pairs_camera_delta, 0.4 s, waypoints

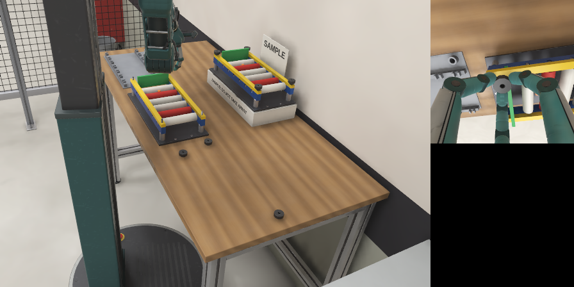R -173 -308 1529, -6 82 57, -21 55 -81, 22, tips 0 -19 152, 17 10 152, -16 9 152. Base. Camera 756, 7 -82 -57

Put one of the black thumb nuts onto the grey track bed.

position x=-15 y=+2 z=+19 rotation rx=+0.4 ry=-3.5 rz=-1.9 grip=-15 thumb thumb_x=+0 thumb_y=+10 thumb_z=-4 index index_x=-13 index_y=-9 index_z=-7 middle middle_x=+11 middle_y=-7 middle_z=-6 | base forward=+0 left=+0 turn_left=+0.0
